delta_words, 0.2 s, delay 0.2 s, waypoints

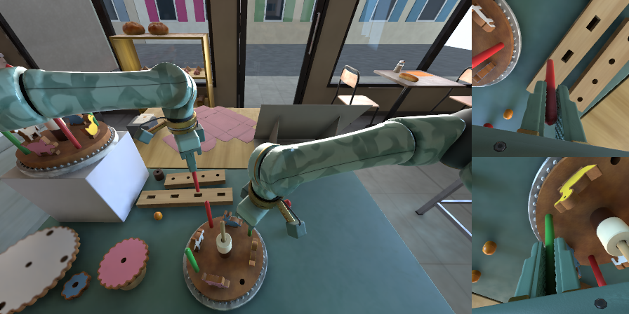R 43 403 218, -11 99 10, -67 0 -74, 11. L -122 324 336, 0 100 0, -43 0 90, 11. Base. Head 0 41. Camera 536, 0 66 75, 100 0 0

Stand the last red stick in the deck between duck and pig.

R down 5 close 2 L right 0 close 3 B500500500
